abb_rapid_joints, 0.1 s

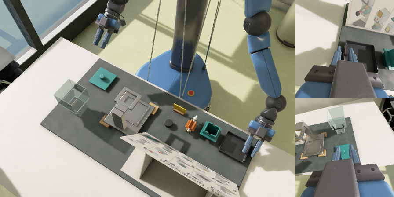R joints 7 -30 124 0 -39 1, 429 -260 932, 81 -11 -58, -13 -99 0, 28. L joints 43 23 39 68 -43 -97, 578 492 780, 82 -10 -57, -13 -99 0, 24. Torso joints 747. Base. Camera 1066 262 1806, -46 -21 -86, -41 91 0
T_ROB_R: MoveAbsJ [7.1,-30.1,123.6,-0.4,-38.8,0.5], vmax, fine, tool0;
T_ROB_R: g_MoveTo 27.7;
T_ROB_L: MoveAbsJ [43.4,22.6,38.9,68.4,-43.2,-96.6], vmax, fine, tool0;
T_ROB_L: g_MoveTo 24.3;
Set_torso [747.0];
Set_base [0.0,0.0,0.0];

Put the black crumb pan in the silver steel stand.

T_ROB_L: MoveAbsJ [43.2,23.5,37.2,69.3,-42.6,-97.6], vmax, fine, tool0;
